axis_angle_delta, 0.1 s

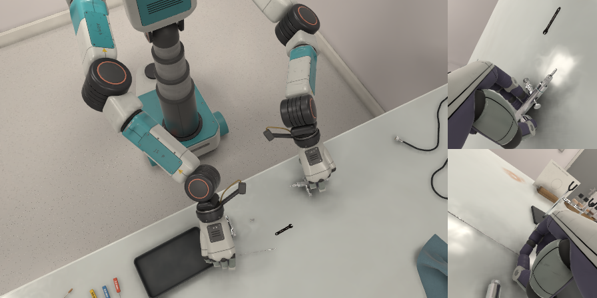R 814 -161 897, 23 4 -97, 94 -27 21, 0, tips 17 43 102, 20 52 102, 7 34 79, -8 30 72, -18 31 64. L 733 132 916, 5 24 -97, -98 20 0, 21, tips 15 -29 122, 23 -65 122, 6 -66 123, -8 -29 64, -17 -31 56. Camera 1019 -266 1928, -42 20 -89, 45 89 -1

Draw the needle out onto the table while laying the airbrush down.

right position: -0.1 -0.1 -0.1; thumb: 0.0 0.1 0.0; index: 0.0 -0.1 -0.1; middle: 0.0 0.0 0.0; ring: 0.0 0.0 -0.1; little: 0.1 0.0 0.2
left position: 0.0 -0.1 -0.1; rotation: -0.17 -0.05 -0.98 0.1; gripper: 0.6; thumb: 0.1 -1.2 -0.4; index: -0.1 0.5 -0.1; middle: 0.0 0.6 -0.2; ring: 0.0 0.0 -0.1; little: 0.1 0.0 0.1
